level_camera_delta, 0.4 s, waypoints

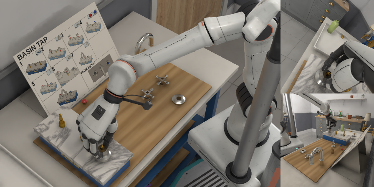R -112 1220 836, 1 100 0, -71 1 -71, 8, tips 12 45 177, 31 84 178, 9 64 99, -14 59 88, -31 58 79. Camera 1352, 1 75 66, 100 -1 0

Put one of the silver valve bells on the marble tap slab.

R500500500500500500492t514508496i492496497m500500499r500500500l501500500
